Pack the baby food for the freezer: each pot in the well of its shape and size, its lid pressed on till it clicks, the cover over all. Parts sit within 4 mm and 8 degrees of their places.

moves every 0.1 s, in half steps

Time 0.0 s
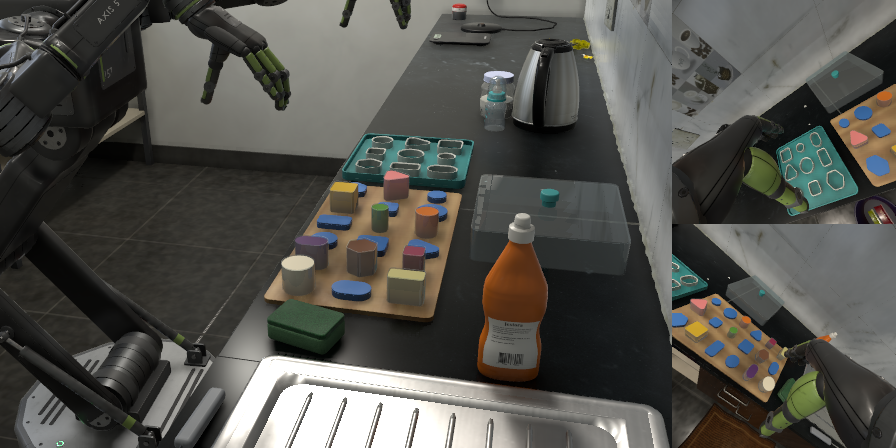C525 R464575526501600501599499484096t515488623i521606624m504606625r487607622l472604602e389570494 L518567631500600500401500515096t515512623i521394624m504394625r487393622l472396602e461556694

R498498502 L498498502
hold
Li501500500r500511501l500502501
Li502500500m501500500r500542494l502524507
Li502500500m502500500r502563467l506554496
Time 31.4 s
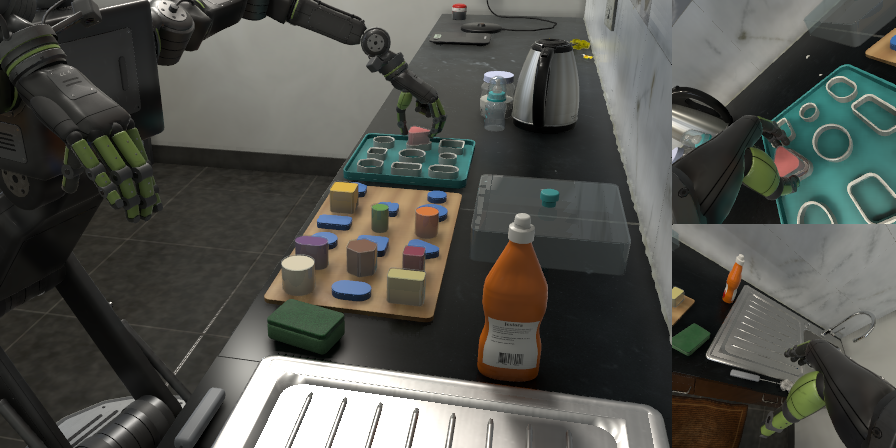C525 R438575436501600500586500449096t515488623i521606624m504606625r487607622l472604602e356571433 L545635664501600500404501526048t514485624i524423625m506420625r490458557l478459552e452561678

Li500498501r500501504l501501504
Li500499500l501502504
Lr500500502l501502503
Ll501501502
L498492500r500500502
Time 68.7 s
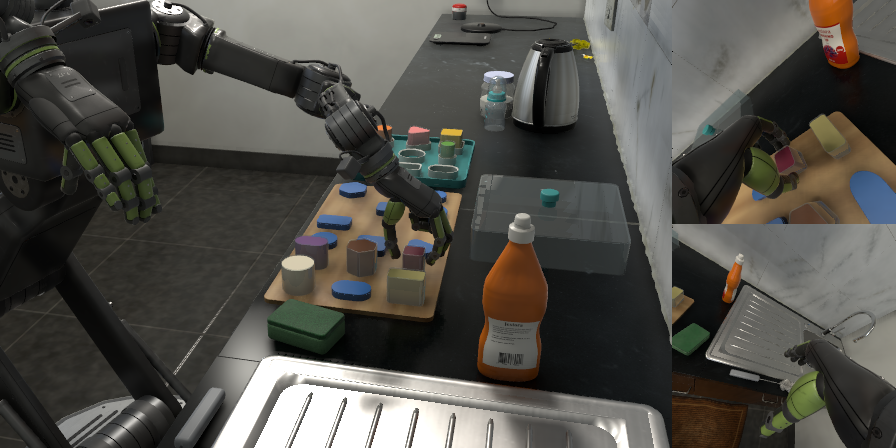C525 R437575436501600501586500449096t515488623i521606624m504606625r487607622l472604602e356571433 L529635515500600501403500524041t515481624i523425625m507425625r490459566l478461559e492593596

Lt500488500i500511500m500512500
Li500511500
Lt500496499i500499500m500501499
Lt501487496i499501499m499503497r500500497l501499498
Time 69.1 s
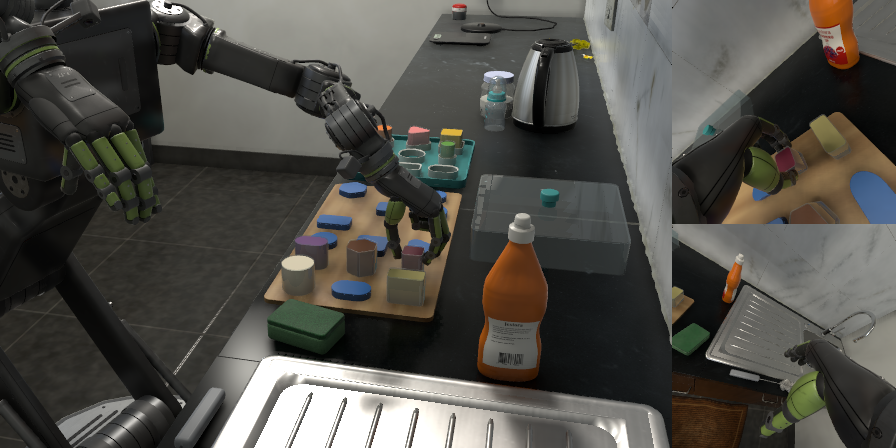C525 R437575436501600501586500449096t515488623i521606624m504606625r487607622l472604602e356571433 L529635515500600501403500524031t515476625i524430626m507431626r490459566l478461559e492593596

Lt502479494i499506498m499507496
L500494502i499509497m499509496r500500497l501500497
L501470504t501481494i499512497m500512496r500500497l500500498
L499444506l500500498
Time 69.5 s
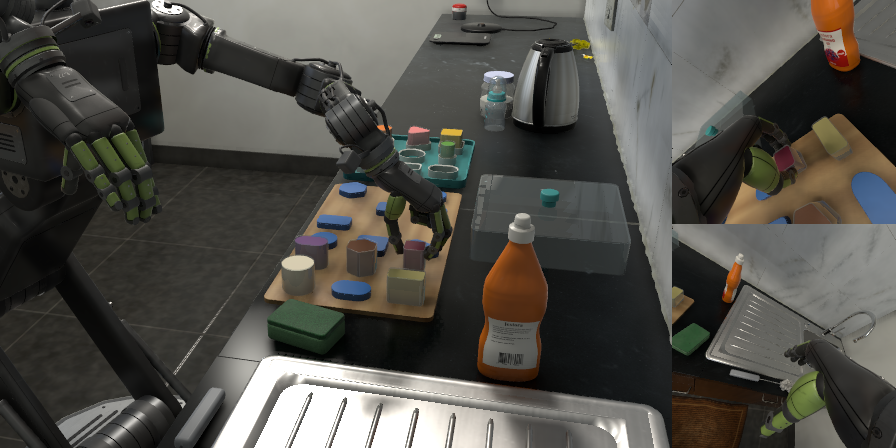C525 R438575436501600501586500449096t515488623i521606624m504606625r487607622l472604602e356571433 L529631515500600501403500524029t515474624i524430625m506431625r490459562l479460556e492592596

L499428518r500500497l500500498
L497426539i499510498l500499498e512466531
L496450571t502479495r500499497l500499498e511476563
L493480598e503494591
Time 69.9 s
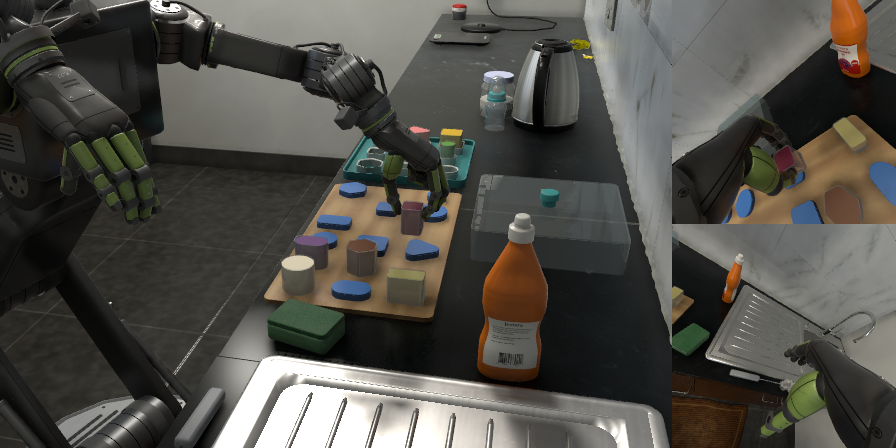C525 R437575436501600501586500449096t515488623i521606624m504606625r487607622l472604602e355570433 L528620522501600501403500524029t515475624i524431625m507431625r490459559l478459554e494586604

L493500610r500499497l500499498e494504602
L493498610500500500500e488498603
L491500610e480494604
L493498608t502479494r500499499l500499499e474488603
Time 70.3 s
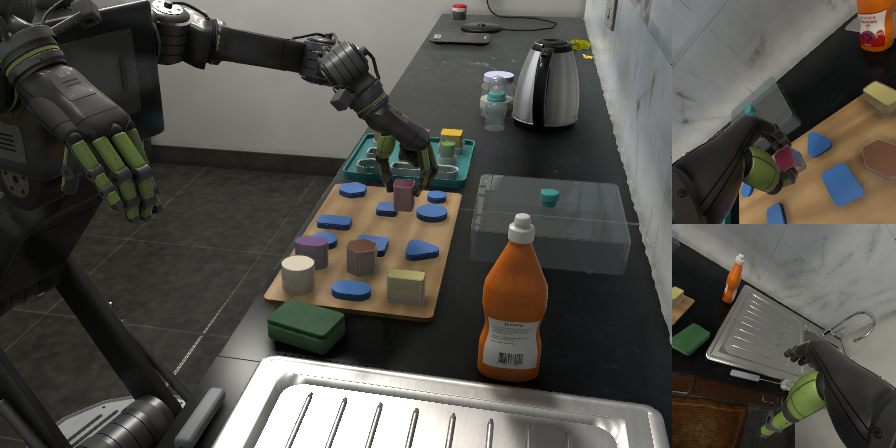C525 R438575436501600501586500449096t515488623i521606624m504606625r487607622l472604602e356571433 L527620549501600501403501524029t515474624i524431625m507431625r490458556l478458551e492586626

L493498608
L493498608
L493498608
L493498608
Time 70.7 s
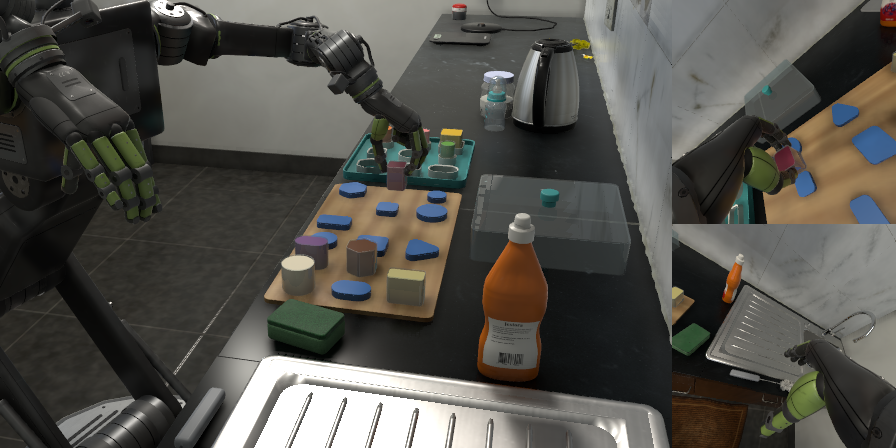C525 R438575436501600500586500449096t515488623i521606624m504606625r487607622l472604602e356571433 L525620572501600501403500524029t515474624i524431625m507431625r490458556l478458551e483582649

L493498606
L493498606
L493498608
L493498608
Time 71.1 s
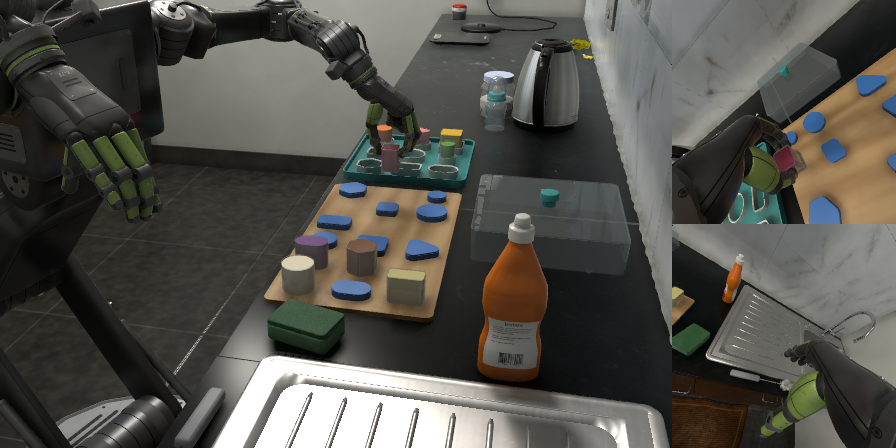C525 R438575436501600500586500449096t515488623i521606624m504606625r487607622l472604602e356571433 L524620592500600501403500524029t515474624i524431625m507431625r490458556l478458551e468572667

L491498606
L491498606
L491496606
L493496608e425448527
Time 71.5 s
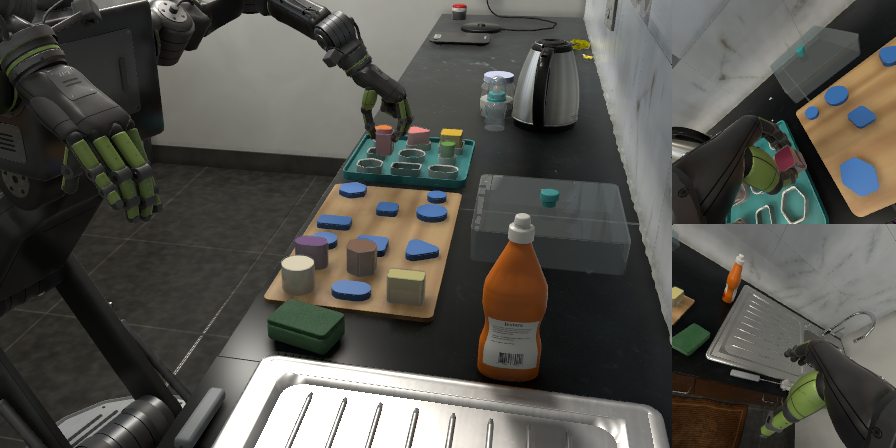C525 R438575436501600500586500449096t515488623i521606624m504606625r487607622l472604602e356571432 L522620618500600501403500524029t515474624i524431625m507431625r490458556l478458551e450558678

L493498608e426458522
L493500606
L493506606
L494510602
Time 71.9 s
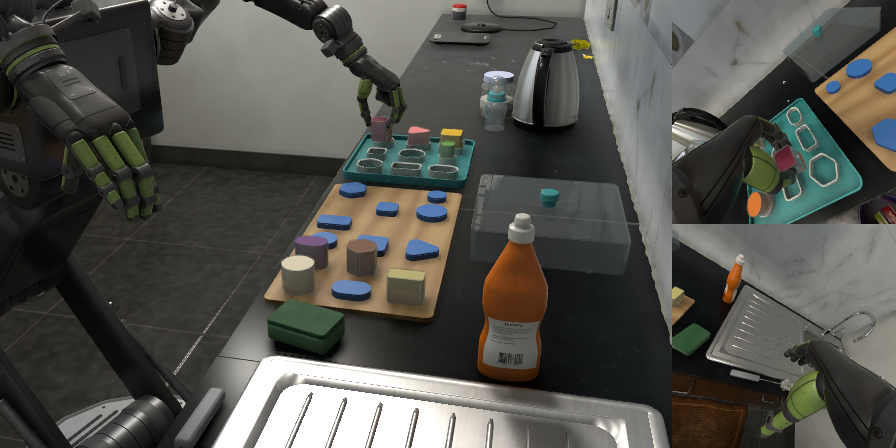C525 R437575436501600500586500449096t515488623i521606624m504606625r487607622l472604602e356571433 L521621640500600501403500524029t515474624i524431625m507431625r490458556l478458551e436549682

L495522581
L496534555
L496538531
L499530510
